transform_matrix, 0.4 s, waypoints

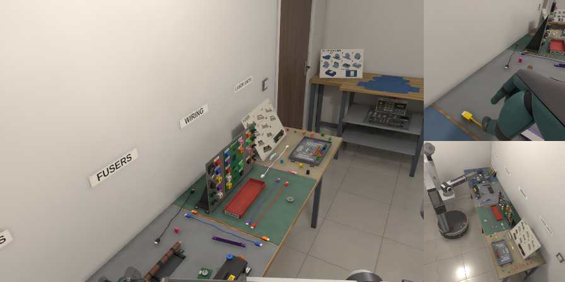R 866 73 956, 62 -1 -78, 2 -100 3, 11, tips 15 26 122, 15 68 123, 7 36 87, -9 32 78, -18 32 70. Base. Camera 210 685 1964, 34 -81 -47, -93 -35 -6
matrix: 0.783 0.016 0.621 0.866 0.030 -0.999 -0.012 0.073 0.621 0.028 -0.783 0.956; gripper: 0.011; thumb: 0.015 0.026 0.122; index: 0.015 0.068 0.123; middle: 0.007 0.036 0.087; ring: -0.009 0.032 0.078; little: -0.018 0.032 0.070
base: 0.000 0.000 0.000

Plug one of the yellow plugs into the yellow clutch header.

matrix: 0.764 -0.068 0.642 0.875 -0.049 -0.998 -0.047 0.063 0.643 0.005 -0.766 0.934; index: 0.015 0.069 0.123; middle: 0.006 0.036 0.087; little: -0.017 0.032 0.071
